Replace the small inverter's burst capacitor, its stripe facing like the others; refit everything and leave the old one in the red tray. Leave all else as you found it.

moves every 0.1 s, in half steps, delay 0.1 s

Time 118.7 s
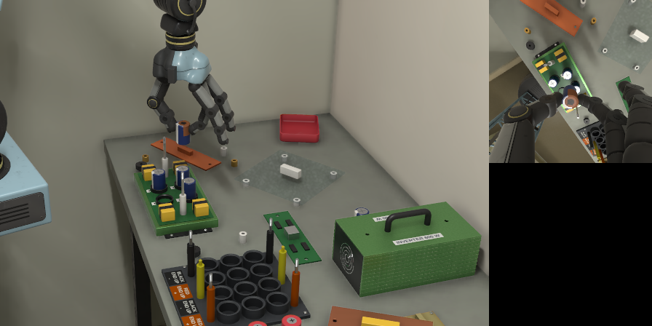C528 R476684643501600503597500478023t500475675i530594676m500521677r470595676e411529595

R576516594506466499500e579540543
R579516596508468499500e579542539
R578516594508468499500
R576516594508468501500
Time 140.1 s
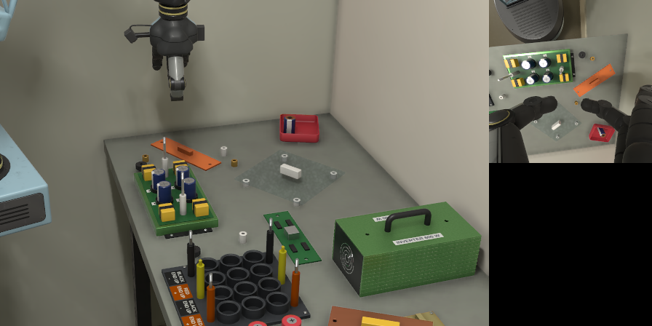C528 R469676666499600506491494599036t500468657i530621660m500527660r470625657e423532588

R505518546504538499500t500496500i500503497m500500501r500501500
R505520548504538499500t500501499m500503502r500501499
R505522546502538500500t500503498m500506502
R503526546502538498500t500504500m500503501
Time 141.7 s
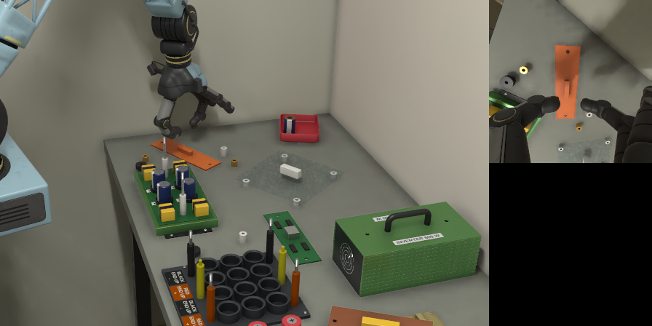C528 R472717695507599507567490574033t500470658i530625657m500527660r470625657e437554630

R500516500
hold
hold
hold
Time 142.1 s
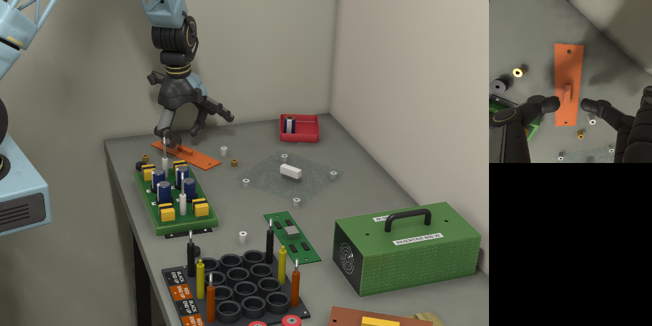C528 R472720696508599508567489574033t500470658i530625657m500527660r470625657e437555631

hold
R500512498t500503500m500496500
R500524498t500505500m500495500
R500536498m500495500
R500534498t500504500m500495500
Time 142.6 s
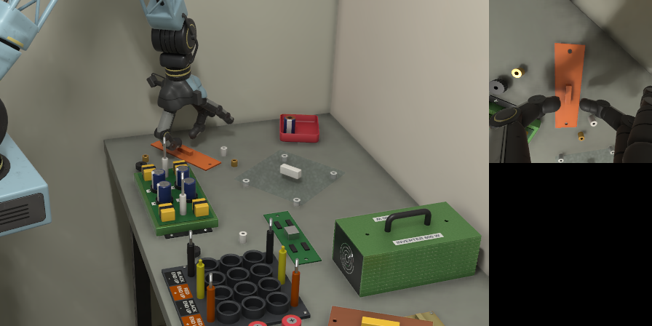C528 R472723695507599508567489574027t500473658i530625657m500523660r470625657e438558633

R498528498t500503500m500495500
R500518500t500503500m500495500
R500508500t500504500m500495500
Rt500504500m500495500
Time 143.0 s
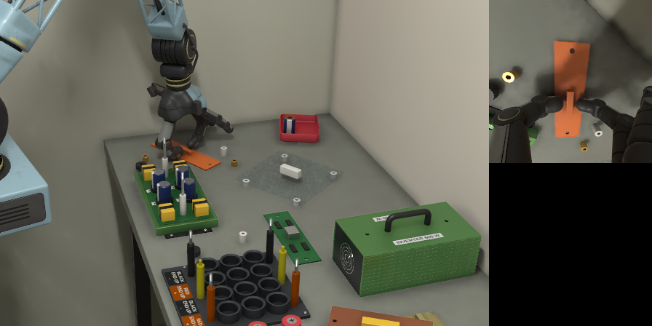C528 R472728695507599508567489574018t500477658i530625657m500518660r470625657e439560635

Rt500504500m500495500
Rt500504500m500500499
Rt500504500m500501500
Rt500504500
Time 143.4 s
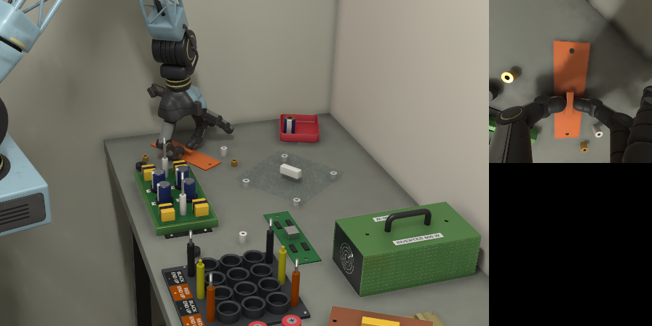C528 R472728695507599508567489574010t500482658i530625657m500515660r470625657e439560635

R500502500t500501498i500499501m500494497r500499501
Rt500506495i500496504m500483491r500495504
Rt500511492i500493506m500475485r500493506
Rt500513492i500492507m500476485r500492506
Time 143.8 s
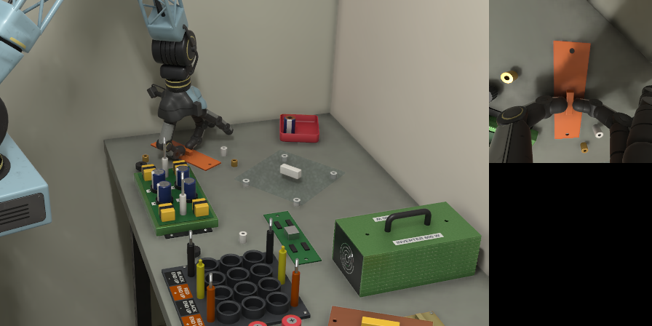C528 R472729695507599508567489574007t500483657i530623659m500512659r470622659e439560635

Rt500515492i500492506r500492506
Ri500492506m500477486r500492506
R500498500i500492506r500492505
R500494500i500492505r500492505
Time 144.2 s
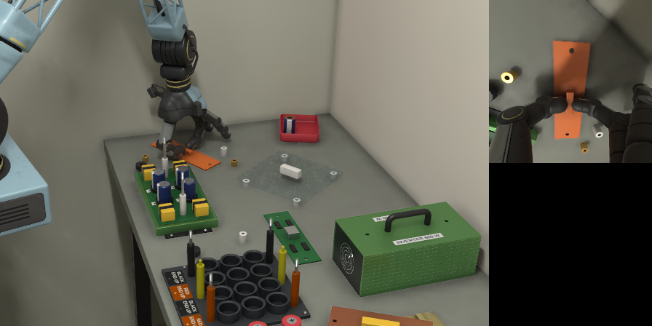C528 R472728695507599508567489574006t500483657i530613667m500512659r470613666e439560635

R500482500t500515491r500492505
R500466498i500497502r500492505
R501440492500502500500i500495503r500492504
R500420484500504502500r500492504
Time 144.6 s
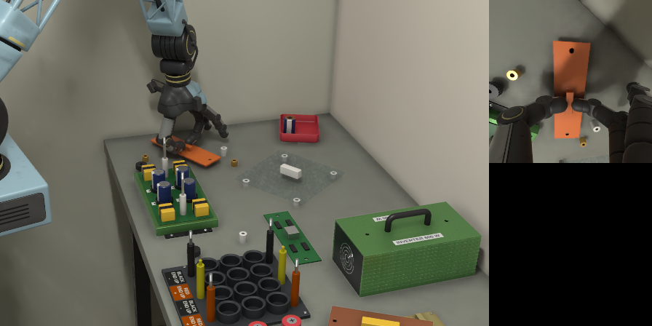C528 R472722695508599508567489573005t500483657i530606671m500512659r470602673e438556632

R499408466500508502500i500497501r500493504
R498408446500514500500i500498501e466436422
R495418426500518500500i500498501e458438421
R495430412498522500500i500496502e454442424
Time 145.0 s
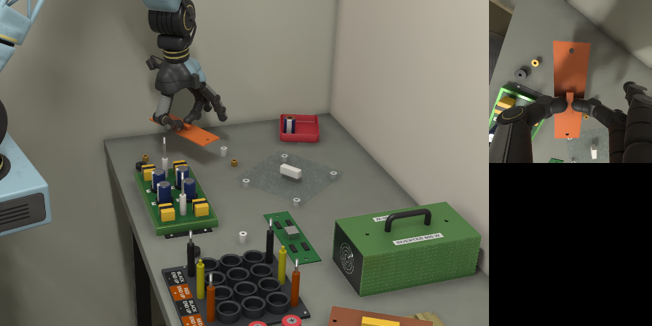C528 R471704685508599508573488567005t500483657i530601674m500512659r470595676e430544617

R496444402498526502500
R495454398498528502500
R494464394498528500500
R494470392498528500500i500498501
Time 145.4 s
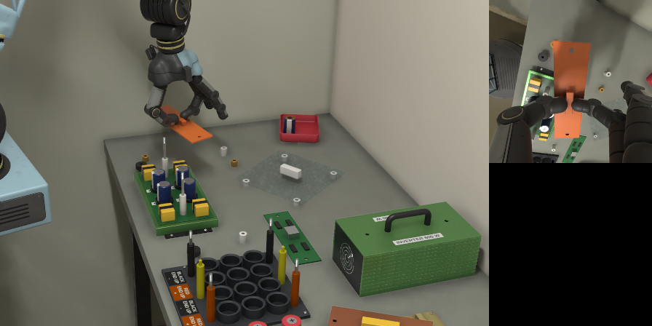C528 R470694665509599506584489553005t500483657i530598675m500512659r470595677e421534603

R496476391498528500500
R496484393498528500500
R496500406498526500500
R495514424500522500500
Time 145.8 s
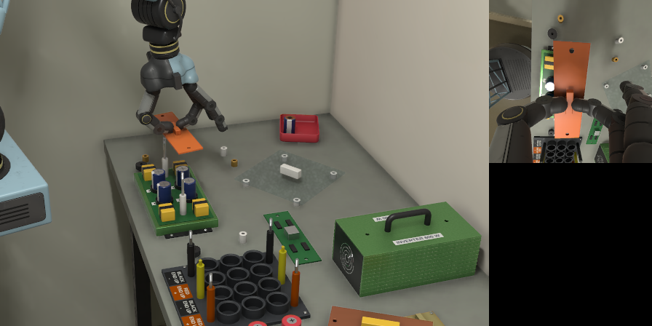C528 R469691644510599504593489536005t500483657i530597676m500512659r470595677e413529592

R499524452
R500526476498506500500
R501518492
hold
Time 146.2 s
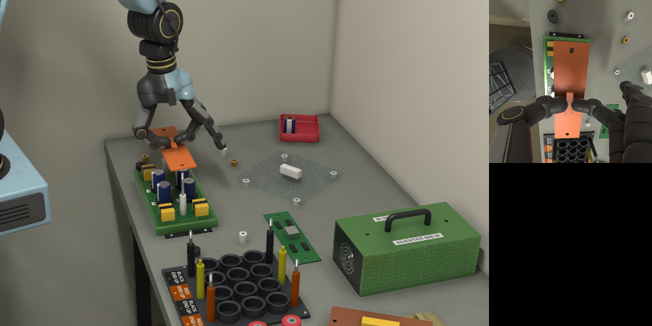C528 R469695637510599503595489530005t500483657i530597676m500512659r470595677e414529592

R500500500500500500500
hold
hold
hold
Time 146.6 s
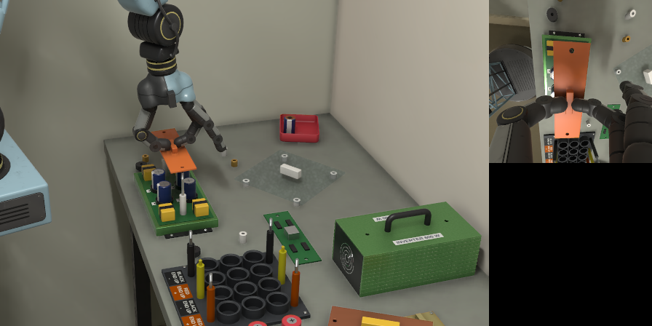C528 R469696637510599503595489530005t500483657i530597676m500512659r470595677e414530593

hold
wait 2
R500502500500500502500
R500506500499500506500
R500510500497500507500
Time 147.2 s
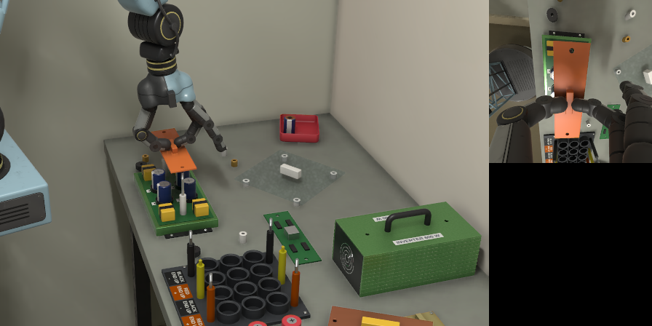C528 R469696637509600503595490530005t500483657i530597676m500512659r470595677e416530593

R500510500499500504500
R498512500
R500512500
R500512500
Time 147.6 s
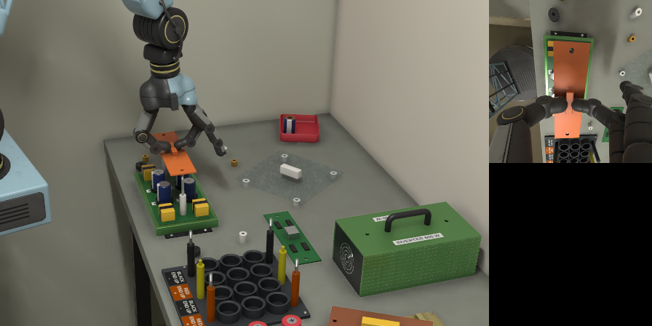C528 R469698637507600502595493530005t500483657i530597676m500512659r470595677e418531594

R500508500
hold
hold
hold
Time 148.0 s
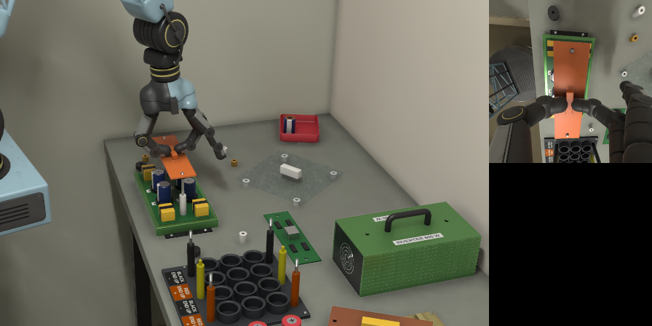C528 R469700637507600502595493530005t500483657i530597676m500512659r470595677e419532595

R500506500
R500516500
R500528500
R500534500
R500538500
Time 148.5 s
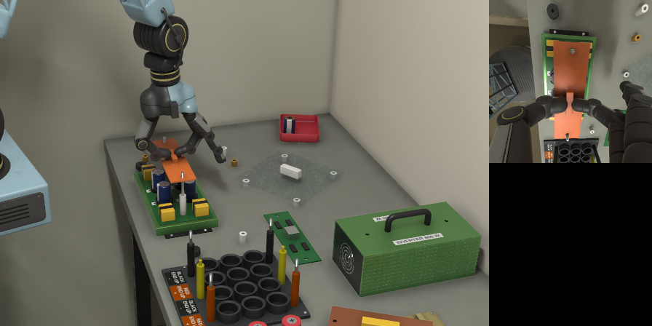C528 R469703637507600502595493530005t500483657i530597676m500512659r470595677e422533597

R500536500
R500530500
R500522500
hold
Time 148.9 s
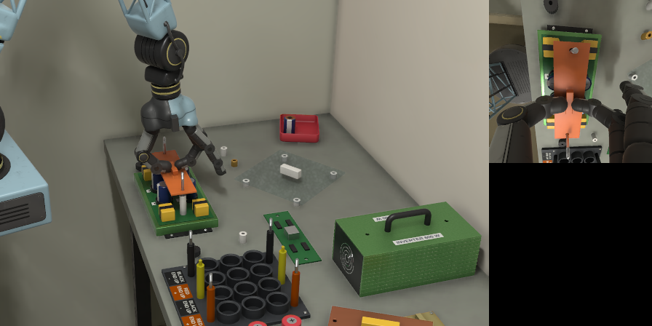C528 R469711637507600502595493530005t500483657i530597676m500512659r470595677e428537602

R500504500
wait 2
Rt500511493m500482490
R500498500t500504498m500493497
Rt500499500m500499500
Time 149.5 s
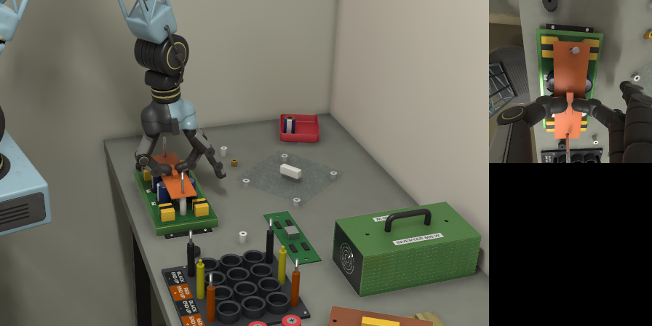C528 R469712637507600502595493530005t500483657i530597676m500512659r470595677e428537603

Rm500501500
Rt500499500
Rm500501499
R500498498t500497499m500502499
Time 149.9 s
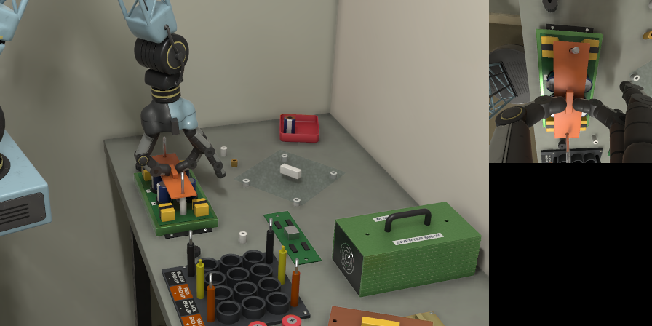C528 R469711637507600502595493530009t500481658i530597676m500514660r470595677e428537603

R500494500t500493500i500509495m500508500r500510495
R500482500t500489500i500516490m500512500r500517491
R500466500t500489501i500516490m500513501r500518489
R500440500i500516489r500515490
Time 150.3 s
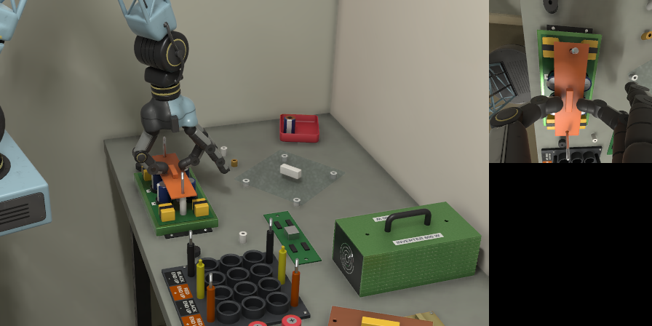C528 R469708637507600502595493530029t500472658i530610668m500524659r470609669e425535600

R497420507t500497500i500513491r500512491
R488414528t500499500i500510492r500511491
R477428552500500498500i500506495
R469466577
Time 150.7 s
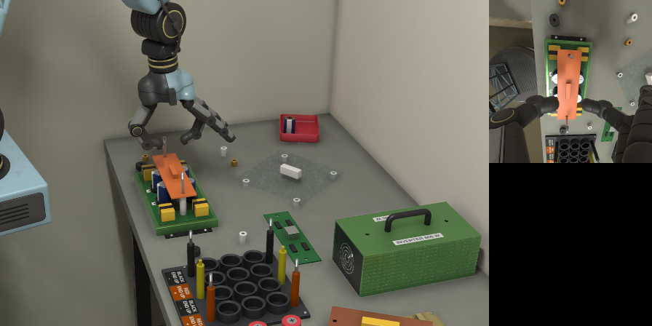C528 R467692642508600503595492530037t500469658i530623659m500529660r470622659e413529593

R461504593502500498500r500502498
R460538597502500498500
R459550595501500496500
R461558591501500496500
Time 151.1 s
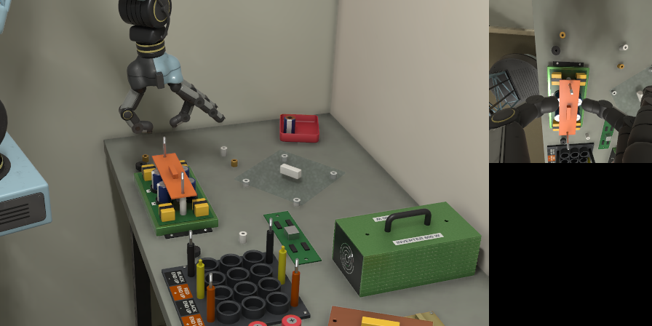C528 R460695659509600503595490530037t500469658i530624657m500529660r470624657e413531600

R462562588
R464566586503498495500
R467568580
R471568565
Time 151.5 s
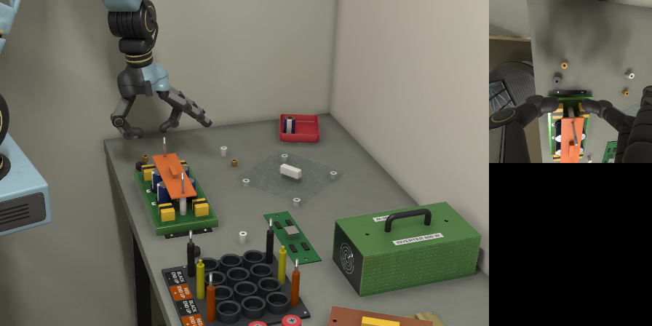C528 R452710678512599503594487530037t500469658i530624657m500529660r470624657e415541624

R479564550502500498500
R488552528
R492538515e503524534
R498520502e506512515
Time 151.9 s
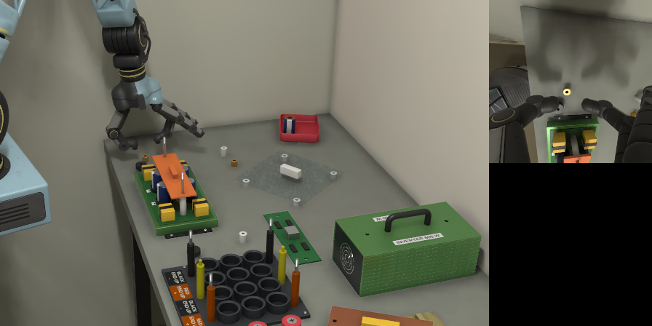C528 R449721686513599503594486530037t500469658i530624657m500529660r470624657e415548637

Re505504503
hold
R500500498
hold
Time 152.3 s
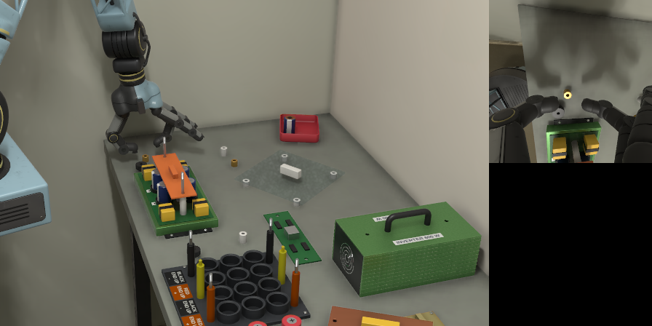C528 R449722686513599504594486530037t500469658i530624657m500529660r470624657e415549637

hold
R500512500t500502500m500498500
R500524500t500505500m500495500
R500532500t500505500
R500530500t500504500m500495500
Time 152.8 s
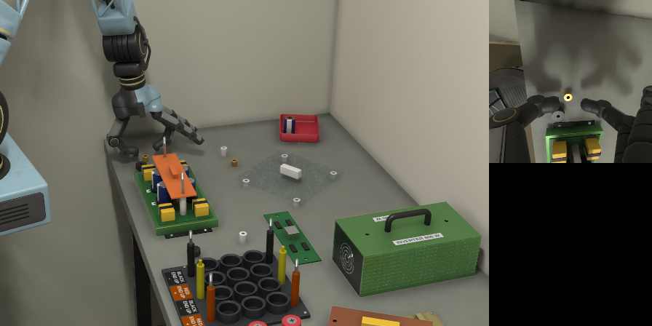C528 R449725686513599504594486530031t500471658i530624657m500526660r470624657e416550639

R500522498t500503500m500495500
R500516498t500503500m500495500
R500508500t500503500m500495500
Rt500503500m500495500
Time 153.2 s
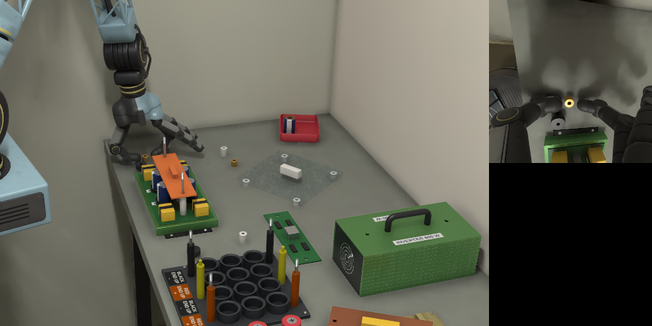C528 R448729685513599504594486530021t500476658i530624657m500520660r470624657e416553643

Rt500503500m500495500
Rt500503500m500495500
Rt500504500m500495500
Rt500499500m500499500
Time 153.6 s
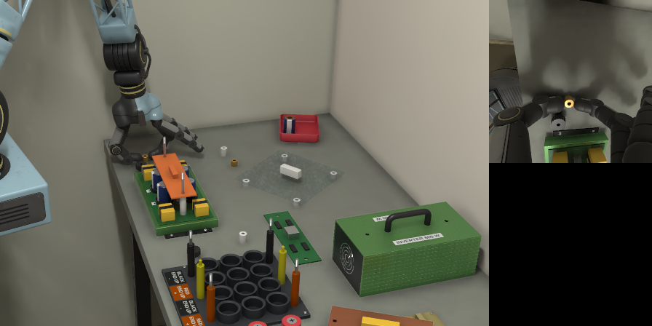C528 R449729686513599504594486530013t500478657i530624657m500515660r470624657e416554643

Rt500501499i500498501m500496497r500498502
Rt500503498i500494505m500492495r500494505
Rt500505498i500493506m500491495r500493506
Rt500502499i500492506m500496498r500492506
R500498500t500503499i500492506m500497499r500492506
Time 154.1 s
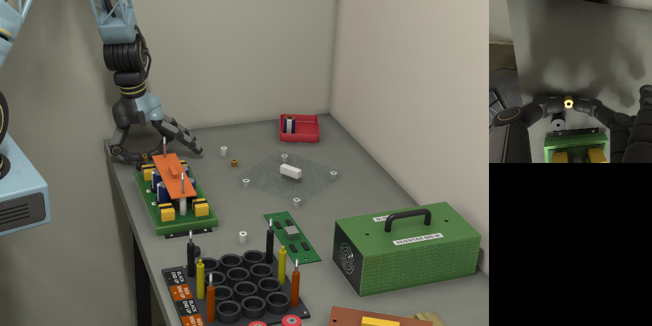C528 R449729686513599504594486530011t500479657i530620661m500513659r470620661e416554643

R500492500i500492506r500492506
R500480500i500492505m500496499r500492505
R501462496i500492505r500492505
R508438483i500492505m500495498r500492505
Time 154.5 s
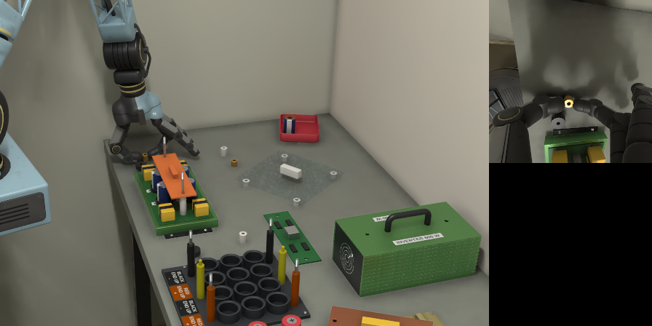C528 R449728686513599504594486530012t500479657i530610668m500514659r470610668e416553642

R517418465i500492505r500492505
R528408445t500504499m500494498r500492504
R536410430t500505499m500493497r500494503
R539416421t500505498i500498501m500492496r500495502
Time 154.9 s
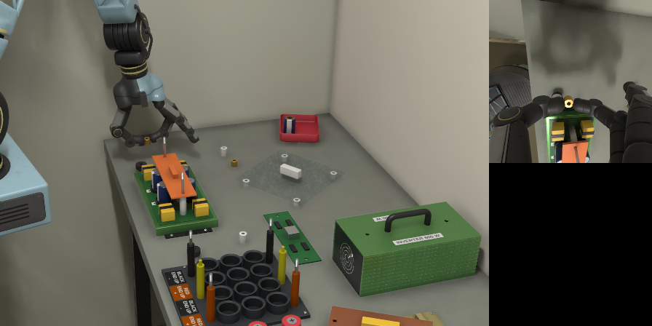C528 R452711678514599504594486530011t500479657i530600674m500513660r470599674e414540622

R539422421t500506497m500491495
R536432430t500506497i500498500m500490495r500497501
R530446441t500507497i500498501m500489494
R522468458i500497501
